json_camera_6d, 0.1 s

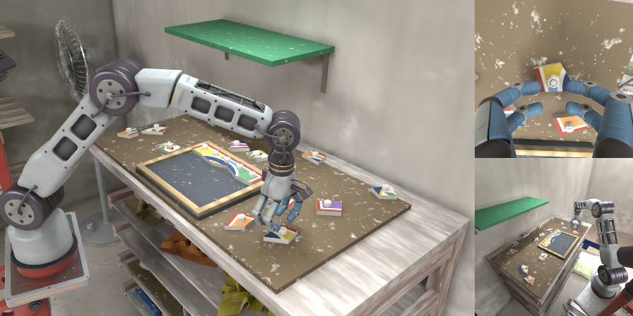R 100 162 1114, -1 89 46, -70 32 -64, 35, tips 18 -25 130, 18 25 130, -18 25 131, -18 -25 131. Base. Camera 712, 0 -88 -47
{"arm": {"position": [0.100, 0.162, 1.114], "rotation": [0.718, 0.329, -0.614, -0.696, 0.324, -0.641], "gripper": 0.035, "thumb": [0.018, -0.025, 0.130], "index": [0.018, 0.025, 0.130], "middle": [-0.018, 0.025, 0.131], "ring": [-0.018, -0.025, 0.131]}, "base": [0.000, 0.000, 0.000]}

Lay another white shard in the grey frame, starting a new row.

{"arm": {"position": [0.100, 0.167, 1.118], "rotation": [0.717, 0.329, -0.614, -0.697, 0.324, -0.640], "gripper": 0.029, "thumb": [0.018, -0.021, 0.130], "index": [0.018, 0.021, 0.130], "middle": [-0.018, 0.020, 0.130], "ring": [-0.018, -0.021, 0.130]}, "base": [0.000, 0.000, 0.000]}
